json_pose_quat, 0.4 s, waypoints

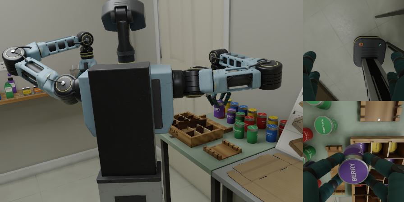R 347 -378 178, 0 0 -100, -50 87 0, 27, tips 19 -21 130, 19 22 131, -19 22 130, -19 -23 131. L 346 222 293, 0 0 -100, 0 -100 0, 112, tips 19 66 131, 19 -66 131, -19 -66 131, -19 66 131. Base. Camera -1002 -151 649, 95 6 -31, 5 -100 -7
{"right": {"position": [0.347, -0.378, 0.178], "rotation": [0.000, -0.258, 0.966, 0.000], "gripper": 0.027, "thumb": [0.019, -0.021, 0.130], "index": [0.019, 0.022, 0.131], "middle": [-0.019, 0.022, 0.130], "ring": [-0.019, -0.023, 0.131]}, "left": {"position": [0.346, 0.222, 0.293], "rotation": [0.000, 1.000, 0.000, -0.001], "gripper": 0.112, "thumb": [0.019, 0.066, 0.131], "index": [0.019, -0.066, 0.131], "middle": [-0.019, -0.066, 0.131], "ring": [-0.019, 0.066, 0.131]}, "base": [0.000, 0.000, 0.000]}

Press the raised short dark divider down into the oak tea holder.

{"right": {"position": [0.345, -0.491, 0.183], "rotation": [0.000, -0.258, 0.966, 0.001], "gripper": 0.011, "thumb": [0.019, -0.014, 0.128], "index": [0.019, 0.010, 0.127], "middle": [-0.019, 0.011, 0.127], "ring": [-0.019, -0.010, 0.127]}}
